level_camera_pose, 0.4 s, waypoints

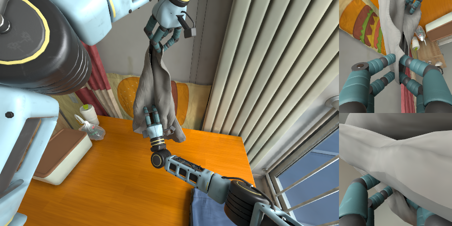R -92 355 450, -27 -57 78, -16 82 55, 0, tips 19 -11 129, 19 5 127, -19 8 128, -19 -8 128. L -35 93 451, -37 81 45, -77 0 -64, 0, tips 18 10 129, 19 -6 128, -19 -8 129, -19 8 129. Base. Head 8 40. Camera 748, 0 65 76, 100 0 0
R477589363473443578484582555000t500500500i500500500m500500500r500500500 L491523363463581545423500436000t500500500i500500500m500500500r500500500 B500500500 E500500

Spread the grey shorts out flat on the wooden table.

R479588350465444576493582557000t500518491i500477486m500474484r500526484 L489524364462581546423500436000t501482491i500524485m500526484r500472482
